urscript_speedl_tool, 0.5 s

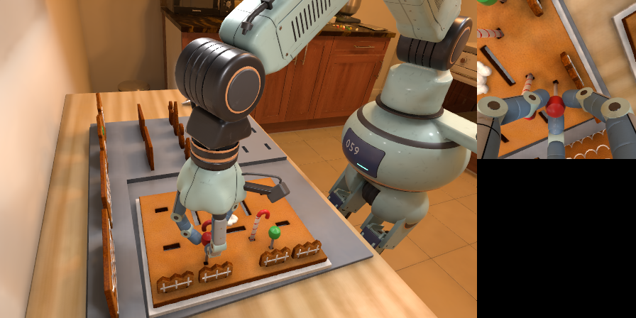R -12 357 313, -1 100 -1, -64 -1 -77, 16, tips 0 -17 146, 13 8 146, -14 8 146. Base. Camera 447, 5 55 83, 100 -10 0

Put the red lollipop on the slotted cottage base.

speedl(in_tool([0.000, -0.001, 0.013, 0.00, 0.00, 0.00]), a=5)
rq_move(253)
set_thumb([0.000, 0.000, 0.000])
set_index([0.000, 0.000, 0.000])
set_middle([0.000, 0.000, 0.000])
set_base([0.000, 0.000, 0.000])
